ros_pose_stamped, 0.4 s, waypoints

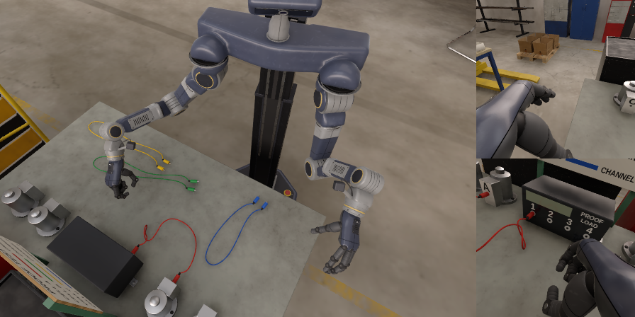R 458 -421 898, 4 42 -91, 99 -11 -1, 13, tips 17 27 106, 17 67 108, 6 43 74, -10 40 66, -22 39 59. L 515 273 1036, 36 -51 -78, -89 -43 -14, 96, tips 15 12 123, 21 -106 124, 4 -106 125, -13 -107 122, -28 -104 102. Base. Camera 814 106 1838, -55 -16 -82, -30 95 1
right_pose: {position: {x: 0.4585, y: -0.4205, z: 0.8977}, orientation: {x: -0.729, y: -0.650, z: -0.158, w: 0.146}}
right_gripper: {position: 0.0132}
right_thumb: {thumb_x: 0.0172, thumb_y: 0.0270, thumb_z: 0.1063}
right_index: {index_x: 0.0175, index_y: 0.0671, index_z: 0.1076}
right_middle: {middle_x: 0.0061, middle_y: 0.0434, middle_z: 0.0739}
right_ring: {ring_x: -0.0099, ring_y: 0.0402, ring_z: 0.0657}
right_little: {little_x: -0.0215, little_y: 0.0394, little_z: 0.0592}
left_pose: {position: {x: 0.5148, y: 0.2735, z: 1.0359}, orientation: {x: 0.784, y: -0.522, z: 0.313, w: 0.120}}
left_gripper: {position: 0.0960}
left_thumb: {thumb_x: 0.0150, thumb_y: 0.0120, thumb_z: 0.1231}
left_index: {index_x: 0.0211, index_y: -0.1056, index_z: 0.1242}
left_middle: {middle_x: 0.0040, middle_y: -0.1062, middle_z: 0.1253}
left_ring: {ring_x: -0.0126, ring_y: -0.1069, ring_z: 0.1215}
left_little: {little_x: -0.0281, little_y: -0.1044, little_z: 0.1022}
base: {forward: 0.0000, left: 0.0000, turn_left: 0.000}

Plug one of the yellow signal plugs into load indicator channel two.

right_pose: {position: {x: 0.4526, y: -0.4181, z: 0.9020}, orientation: {x: -0.729, y: -0.650, z: -0.160, w: 0.143}}
right_gripper: {position: 0.0129}
right_thumb: {thumb_x: 0.0172, thumb_y: 0.0271, thumb_z: 0.1063}
right_index: {index_x: 0.0174, index_y: 0.0675, index_z: 0.1076}
right_middle: {middle_x: 0.0061, middle_y: 0.0433, middle_z: 0.0732}
right_ring: {ring_x: -0.0099, ring_y: 0.0410, ring_z: 0.0658}
right_little: {little_x: -0.0213, little_y: 0.0393, little_z: 0.0586}
left_pose: {position: {x: 0.5082, y: 0.2766, z: 1.0383}, orientation: {x: 0.783, y: -0.522, z: 0.316, w: 0.119}}
base: {forward: -0.0679, left: 0.0513, turn_left: -0.148}
